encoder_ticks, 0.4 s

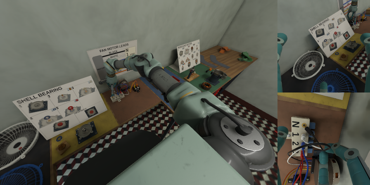R joints 88 15 -116 47 -93 64 -146, 701 -160 115, 24 8 -97, 92 -35 19, 51, tips 0 -80 146, 9 5 147, -9 5 147. L joints -31 45 79 110 -89 101 -152, 283 510 375, 80 -54 -25, -50 -84 21, 142, tips 0 82 147, 71 -41 147, -71 -41 147. Torso joints 442. Base. Head -33 48. Camera 91 -41 674, 57 -37 -74, -54 -84 0
3046,2218,724,2585,986,2777,382,51,0,-80,146,9,5,147,-9,5,147,1690,2565,2947,3300,1032,3193,316,142,0,82,147,71,-41,147,-71,-41,147,442,0,0,2048,1675,2589

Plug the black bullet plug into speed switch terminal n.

3048,2217,718,2603,982,2783,391,50,0,-79,146,9,5,147,-9,5,146,1690,2565,2947,3300,1032,3193,316,142,0,82,147,71,-41,147,-71,-41,147,442,0,0,2048,1676,2588
